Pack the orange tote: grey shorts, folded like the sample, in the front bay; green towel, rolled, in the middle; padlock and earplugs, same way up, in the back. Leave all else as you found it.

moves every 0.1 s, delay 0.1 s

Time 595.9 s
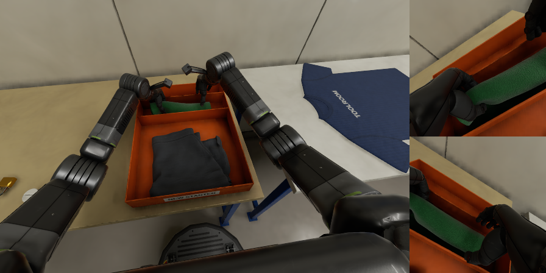C554 R496622391483598492482505598068t515505624i521588625m504589625r487588622l473589609e554596310 L455634387518598496508495400019t515471625i521436625m504439625r487443621l472441609e424599290 E492552

hold
L500497499r500501500l501501500
L500498499t500498499
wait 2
Lt500499500
hold
L501498499t500504501i500496501m500495501r500494501l499494501
L501497498t500516501i500484501m500484501r499481502l498481502
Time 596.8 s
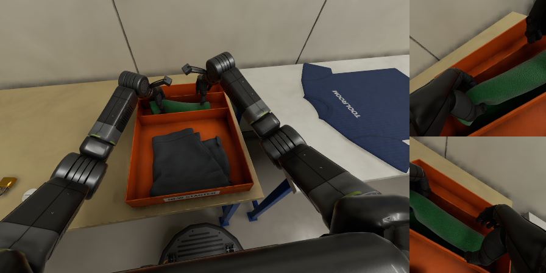C554 R496622391483598492482505598068t515505624i521588625m504589625r487588622l473589609e554596310 L455633387518598496508495400018t515470624i521436625m504439625r487443621l473442609e424598290 E492552

L500495498t500525500i500475500m500472500r500469501l498472500
L500494499t500523499i500478499l500475498
L500493499m500488500
L500492500m500487499r500492499l502494498
L500492500t500509499m500487499r500494499l501496499
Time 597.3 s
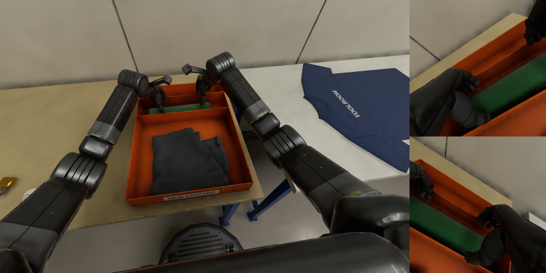C554 R496622391483598492482505598068t515505624i521588625m504589625r487588622l473589609e554596310 L455631387518598496508495400062t515490625i521410625m504417625r487414623l471411609e424598291 E492552

L500492500t500510499i500499500m500486499r500494499l501496499
L500494499t500510499m500489499r500498499
L500494498t500509500m500494500
L500494498r500501500
L500493499t500502500m500499500
